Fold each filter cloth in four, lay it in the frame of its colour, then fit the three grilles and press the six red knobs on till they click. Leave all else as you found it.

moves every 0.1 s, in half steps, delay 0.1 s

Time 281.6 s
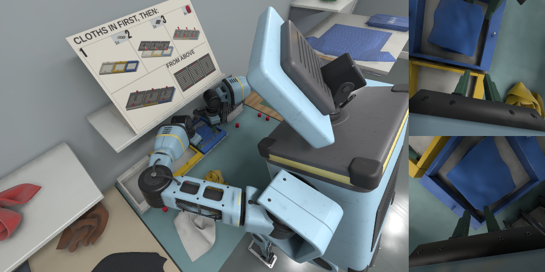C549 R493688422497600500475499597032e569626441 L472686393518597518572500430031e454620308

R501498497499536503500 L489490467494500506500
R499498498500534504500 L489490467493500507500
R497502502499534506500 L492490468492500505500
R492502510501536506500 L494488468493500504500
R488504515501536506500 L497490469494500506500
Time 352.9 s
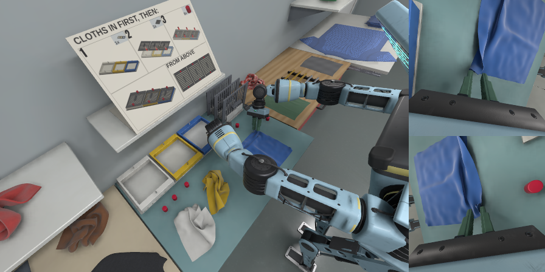C549 R554695425492590457431526567021e631636423 L517696386536593501569474433019e529626318

R509474506513498506504 L493472493505500511505
R514470500517498501500 L499470487504500514500
R517466494522498498504 L504466481502502518505
R524466490525498494500 L512466474498502520500
R528468485526496493503 L517468471498502520500
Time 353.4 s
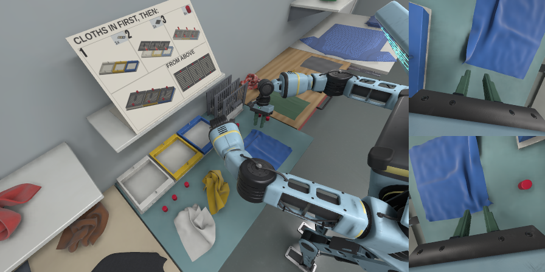C549 R558687424492596474429513570029e639628432 L517688382521598503572486432029e523616307

R531476481524496492500 L521476470498502520500e489456467
R532482475520498495500 L525482468497502518505e493458469
R534490472517500494500 L529488468497502514500
R535496466515498493504 L534496467497500511500
R531498467513498494500 L535500469497500511500
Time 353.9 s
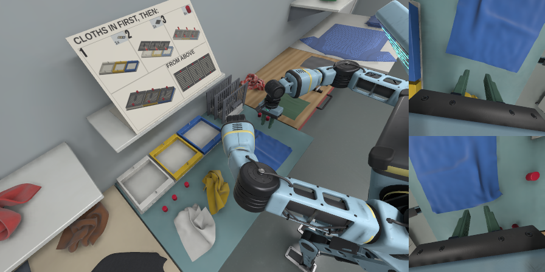C549 R566683418497600491429504570036e643623435 L524683375507600501572495431034e521608300

R528498469512500497500e508484505 L533498470496500509500
R525500475508500497500e505486504 L526500477497500507500
R517498482505500497500 L517500485498500504503
R510500489 L509502492
L503498498
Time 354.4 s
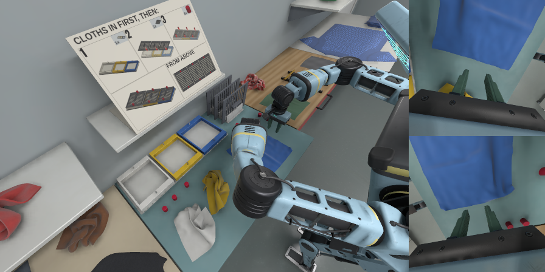C549 R572682411500600500429500570036e645619437 L531683369500600499572499431037e520605296

L502500499500500500500
hold
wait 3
R500502500
R500504500 L501502502
R502510499 L503510505500502500500
